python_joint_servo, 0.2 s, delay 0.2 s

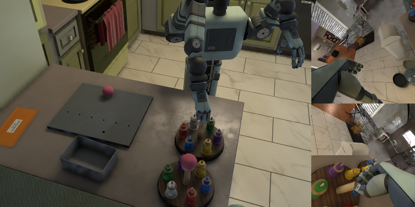R joints 147 -10 -12 94 -17 -15 7, 601 -182 132, 0 0 -100, 100 7 0, 5, tips 13 30 105, 20 48 104, 5 47 105, -8 34 55. L joints 169 22 49 111 67 -28 2, 446 169 280, 0 0 -100, -96 -29 0, 81, tips 13 10 103, 18 -89 104, 3 -89 105, -11 -90 102. Torso joints 717. Base. Camera 1383 -436 910, -75 7 -66, 9 100 0
right.servo_j([2.558, -0.176, -0.201, 1.641, -0.303, -0.265, 0.121])
right.gripper.move(0.005)
right.move_thumb(0.013, 0.030, 0.105)
right.move_index(0.020, 0.048, 0.104)
right.move_middle(0.005, 0.047, 0.105)
right.move_ring(-0.008, 0.034, 0.055)
left.servo_j([2.950, 0.390, 0.849, 1.939, 1.163, -0.480, 0.027])
left.gripper.move(0.081)
left.move_thumb(0.013, 0.010, 0.103)
left.move_index(0.018, -0.089, 0.104)
left.move_middle(0.003, -0.089, 0.105)
left.move_ring(-0.011, -0.090, 0.102)
torso.move(0.717)
base.move(0.000, 0.000, 0.000)

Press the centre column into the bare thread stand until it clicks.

right.servo_j([2.569, -0.175, -0.199, 1.649, -0.305, -0.267, 0.123])
right.gripper.move(0.016)
right.move_thumb(0.013, 0.025, 0.104)
right.move_index(0.020, 0.053, 0.105)
right.move_middle(0.006, 0.054, 0.106)
right.move_ring(-0.008, 0.034, 0.056)
left.servo_j([2.956, 0.393, 0.852, 1.945, 1.166, -0.482, 0.030])
